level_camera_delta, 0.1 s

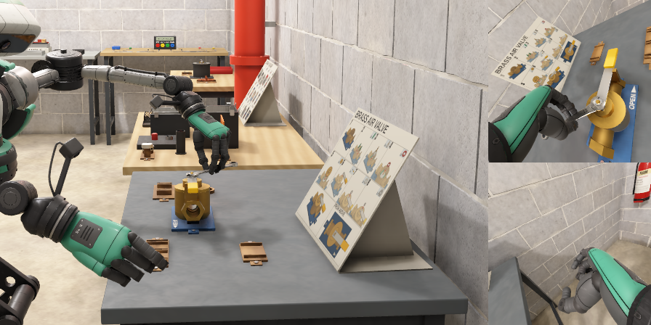R -134 395 1161, 62 60 51, 64 0 -77, 25, tips 16 19 106, 16 75 108, 6 43 74, -10 40 66, -21 39 60. L -78 417 1927, 5 100 0, -79 4 61, 8, tips 14 -31 124, 24 -54 125, 6 -55 125, -10 -43 56, -22 -42 51. Base. Camera 534, 0 20 98, 100 0 0

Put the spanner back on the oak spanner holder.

R500500499500500500501t500500500i500500500m500500500r500500500l500500500 L498500499500499500492t505477492i498509496m500509495r500500500l501501501 B500500500
